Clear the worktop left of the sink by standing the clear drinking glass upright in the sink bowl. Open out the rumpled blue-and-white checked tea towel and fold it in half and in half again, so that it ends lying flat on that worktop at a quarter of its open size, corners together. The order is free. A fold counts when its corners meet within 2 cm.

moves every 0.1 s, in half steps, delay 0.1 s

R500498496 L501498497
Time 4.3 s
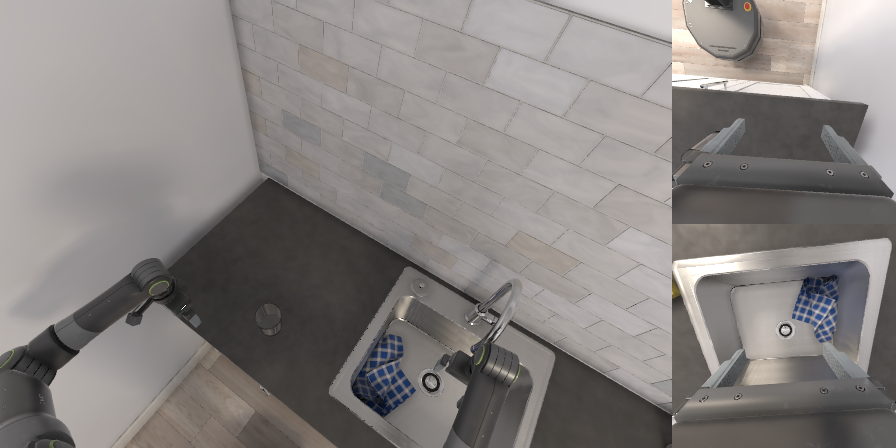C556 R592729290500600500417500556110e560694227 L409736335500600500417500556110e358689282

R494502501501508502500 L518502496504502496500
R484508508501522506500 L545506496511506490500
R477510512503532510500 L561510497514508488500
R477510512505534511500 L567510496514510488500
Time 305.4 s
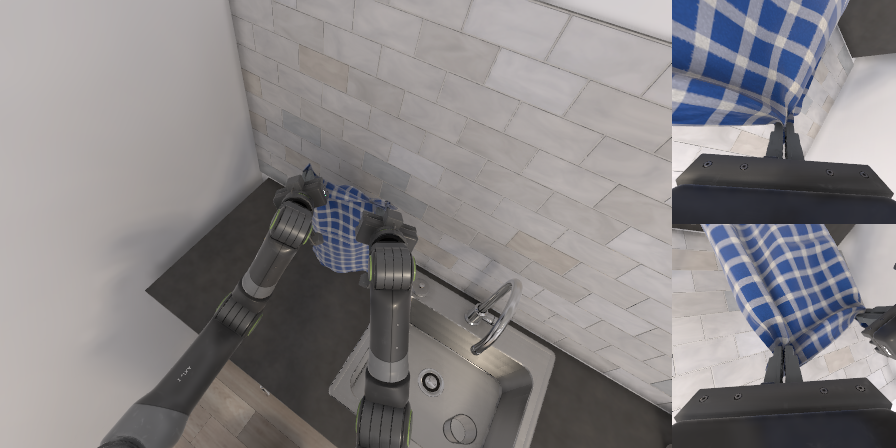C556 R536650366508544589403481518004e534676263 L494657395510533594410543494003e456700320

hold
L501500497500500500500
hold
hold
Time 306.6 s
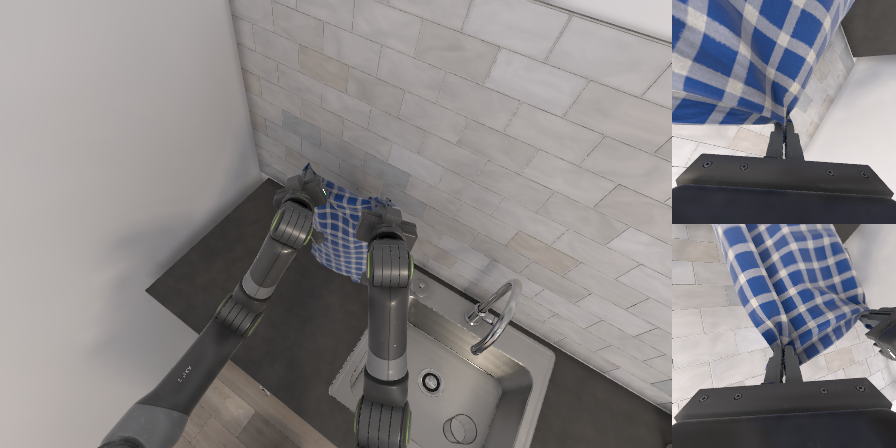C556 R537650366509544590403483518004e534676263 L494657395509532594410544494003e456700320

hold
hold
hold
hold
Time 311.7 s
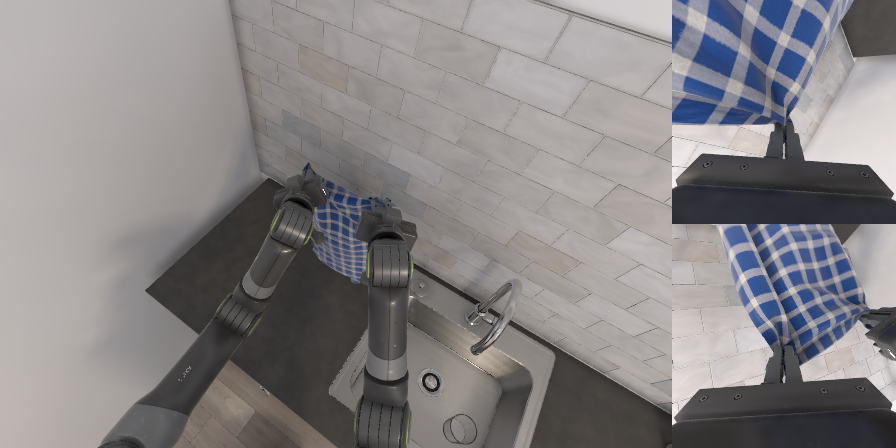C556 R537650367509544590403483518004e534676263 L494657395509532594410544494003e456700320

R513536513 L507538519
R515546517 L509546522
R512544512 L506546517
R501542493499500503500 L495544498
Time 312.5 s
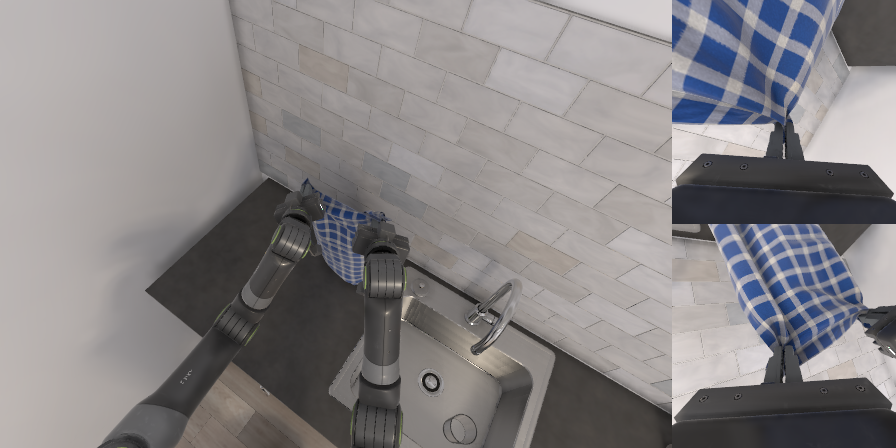C556 R535665366506545589403481516004e533689263 L492672395509532594411544494003e453712317

R473524449492490506500 L468524453
R473522446490490507500 L464522451497498504500
R471520445490490507500 L464522451496498504500
R470518443488488508500 L464522449
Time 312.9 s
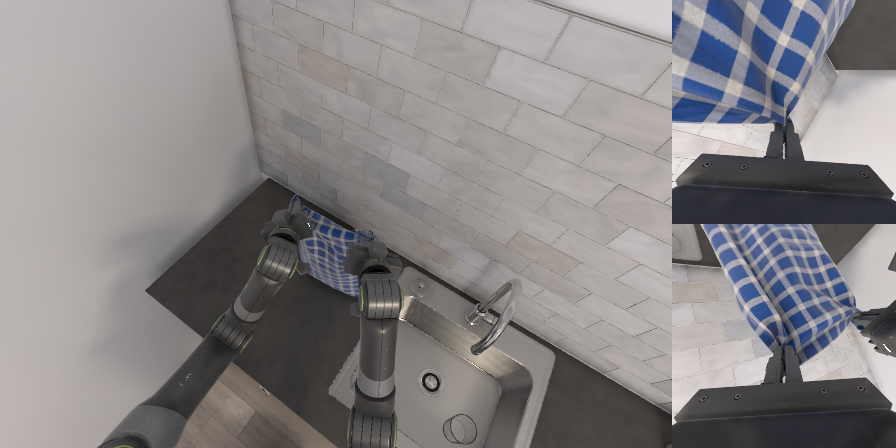C556 R529670356497550586403477510004e532698262 L485677384509534594410543493003e449720315

R467520443487486511500 L463524447497500504500
R469526442488484512500 L462528450
R470530443488484512500 L463532451497498504500
R472536447487486511500 L465540452496498504500
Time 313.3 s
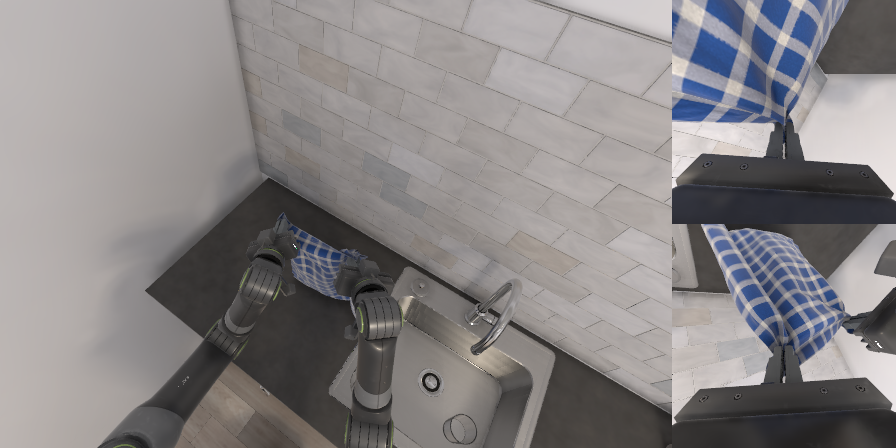C556 R521675345484557581404471501004e531704261 L478682373509535593409542493003e445728313

R474544448487486511500 L466548454496498504500
R475550450487486511500 L466552454496498504500
R475554450487486511500 L467556456
R477554453487484513500 L469558460497498504500
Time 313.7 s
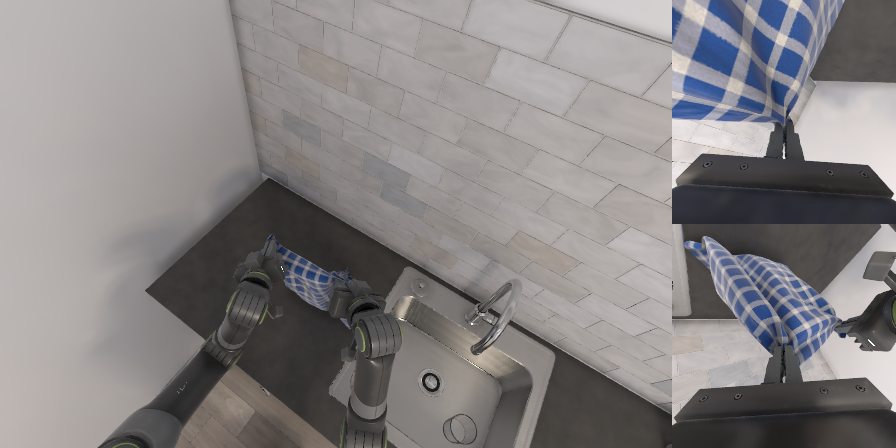C556 R514685335472562573407464494004e529713258 L471692363509538592409540492003e441737308

R479554457487484515500 L472558462496498504500
R482556460488486517500 L475560468
R487556464490490516500 L478560473497498504500
R493536477495494512500 L485540483
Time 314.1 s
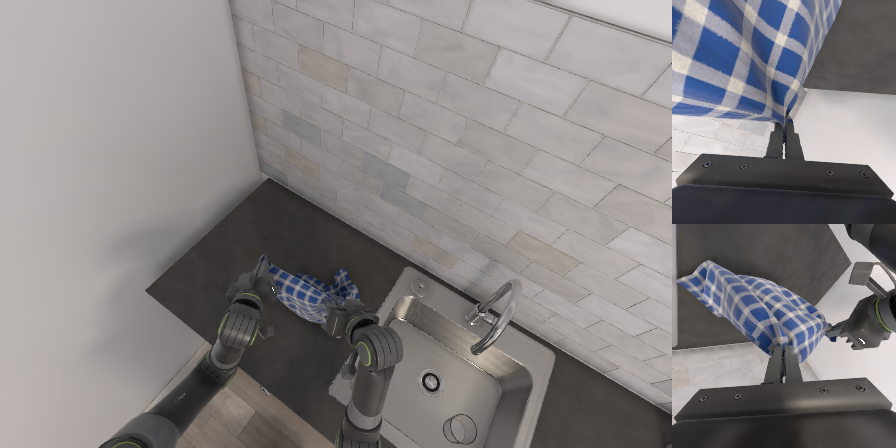C556 R509698327457565563412454487004e527722255 L466704356508540591408539491003e436748298

L492516493
R505500493
hold
L497502499499498503500
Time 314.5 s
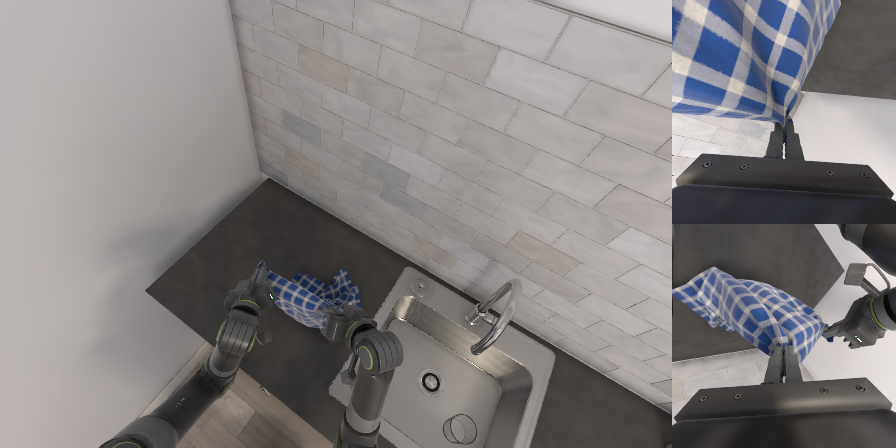C556 R508701326454564561414451486004e526726253 L465708354508540591408539491003e435752294

hold
hold
hold
hold
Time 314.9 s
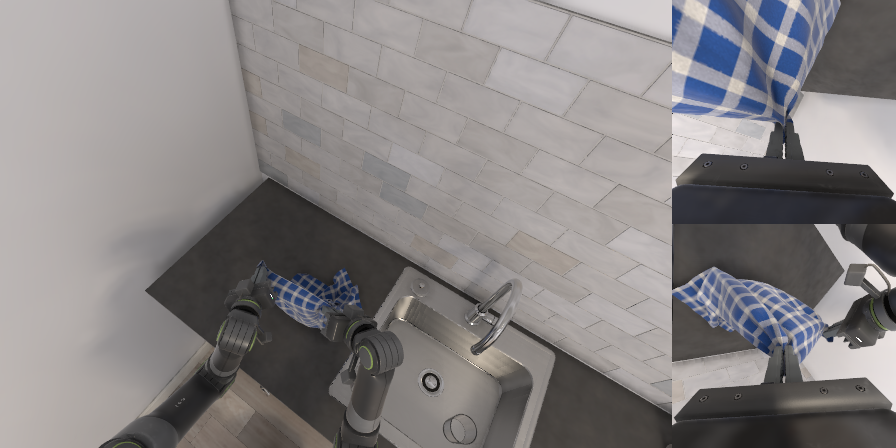C556 R508701326454564561414451486004e526726253 L465707354508541591408539490003e435752294

hold
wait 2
R498528474491494513500 L491528478498504505500
R492558453483488524500 L486552458495510507500
R490568444484486530500 L484558450493510512500
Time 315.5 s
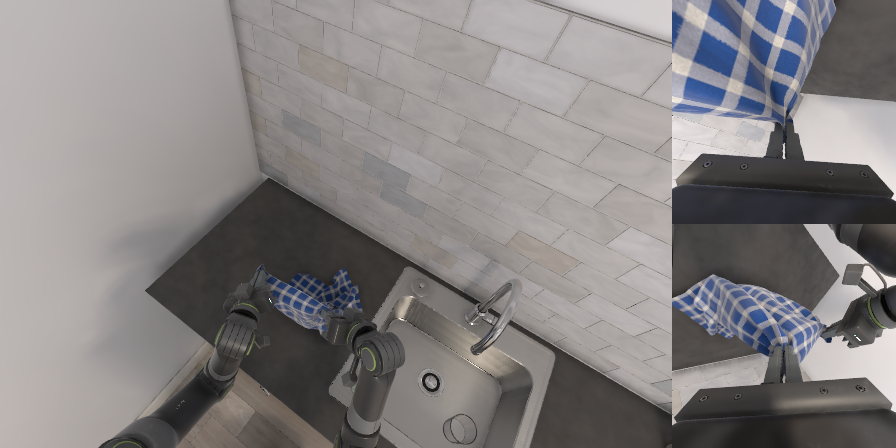C556 R507705323448564556417446486003e526728252 L464712351510542590407537493003e434754292

R489568445488486535500 L485558447493508517500
R491570446490488534500 L486560449492506520500
R492570448490488529500 L488560453491504522500
R493566450486486527500 L490562453486504520500
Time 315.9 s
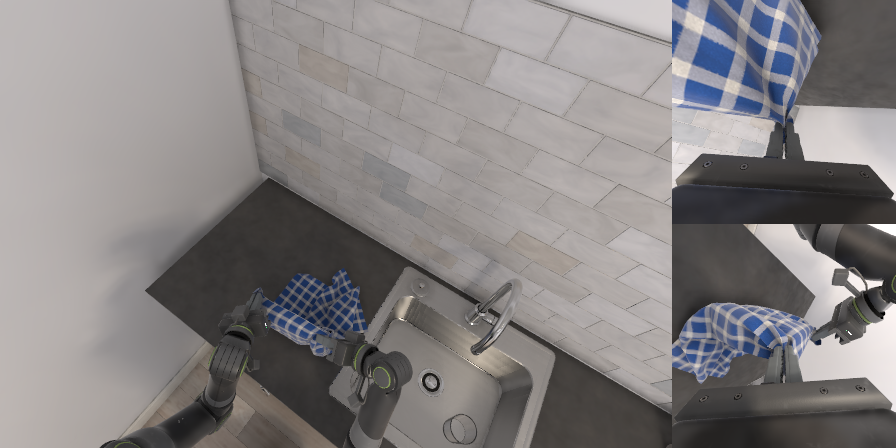C556 R504721312429554545434427484003e526742242 L462724340510548587403526497003e434763276

R497564453481486525500 L490562453482504518500
R498562456478486522500 L492560457479504512500
R498562456479486521500 L493562459478506509500
R498562456482488522500 L493562459476508505500
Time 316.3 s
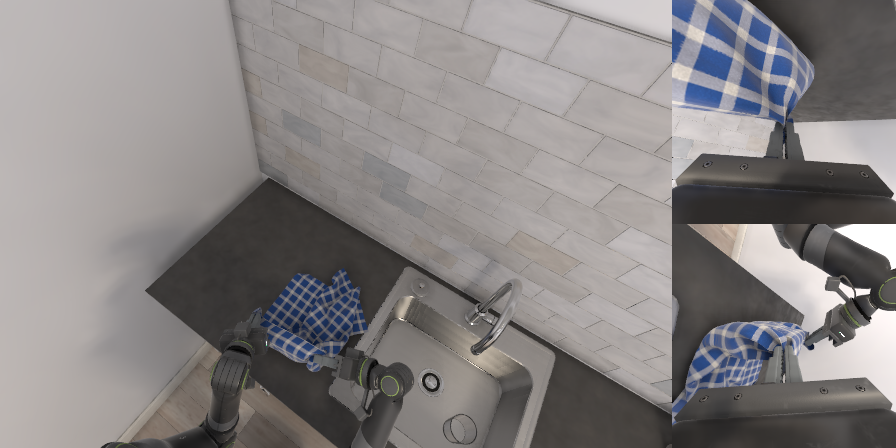C556 R503734303416546529449415488003e525750233 L461737331508561579401516498003e438768260

R499562458486490520500 L496562460477510503500
R501560462487492515500 L497560466482510500500
R500556469489494510500 L497558472486512498500
R501556475490494503500 L496556478489514496500
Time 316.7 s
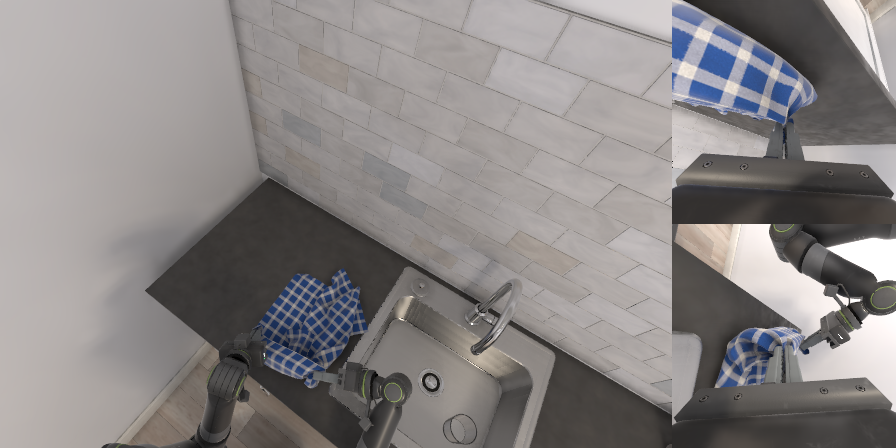C556 R502748296409538519461408494003e525756225 L460750324513572568401515503003e433771252

R502556481492496497500 L496556482491514495500
R501556484494498496500 L497556484491514495500
R501550484496500497530 L497552484492512497530
R500532487496500497500 L496532488495508498500
